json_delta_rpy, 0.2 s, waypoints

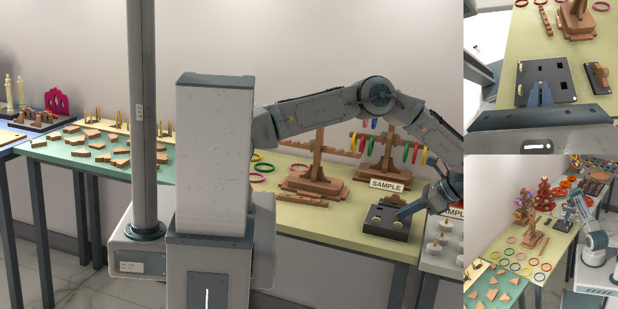R 273 -489 57, 24 69 -68, 94 -33 0, 4. Base. Camera -1018 -86 692, 93 6 -36, 8 -100 4

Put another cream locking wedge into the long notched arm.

{"arm": {"position": {"x": 3.7, "y": 2.4, "z": 32.4}, "rotation": {"roll": -0.1, "pitch": 0.0, "yaw": 0.0}, "grip": 0.00}}
